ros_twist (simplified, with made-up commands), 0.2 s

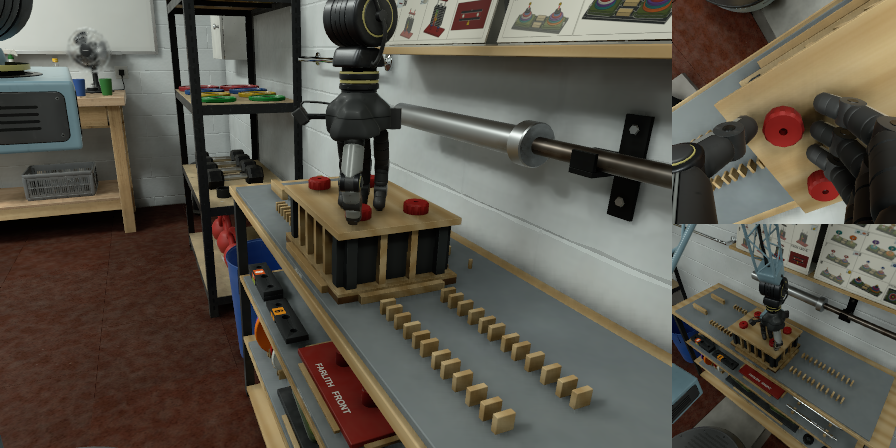R 570 -139 159, 1 -1 -100, 64 77 0, 54, tips 0 -39 176, 30 37 178, 0 37 178, -30 37 178. Camera 180 -800 389, 44 83 -33, 88 -47 1

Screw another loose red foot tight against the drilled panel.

twist: {linear: {x: 0.001, y: -0.001, z: 0.002}, angular: {x: 0.00, y: 0.00, z: 2.14}}
gripper: {position: 0.054}
thumb: {thumb_x: 0.000, thumb_y: 0.000, thumb_z: 0.000}
index: {index_x: 0.000, index_y: 0.000, index_z: 0.000}
middle: {middle_x: 0.000, middle_y: 0.000, middle_z: 0.000}
ring: {ring_x: 0.000, ring_y: 0.000, ring_z: 0.000}
